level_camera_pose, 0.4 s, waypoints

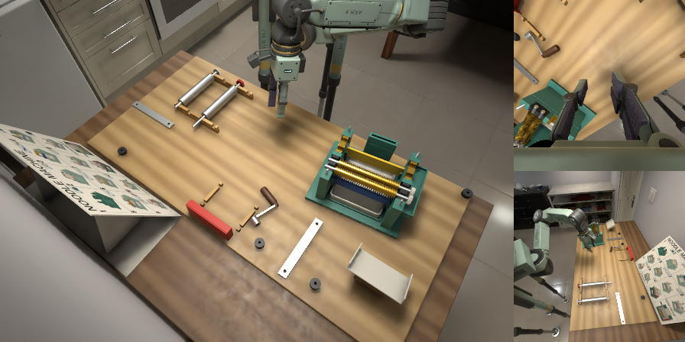R 35 633 619, -9 98 -20, -16 18 97, 40. Base. Camera 795, -3 83 55, 100 3 0
R509658405491598480484518597040 B500500500

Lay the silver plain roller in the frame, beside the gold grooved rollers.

R481666427494599489453507588040
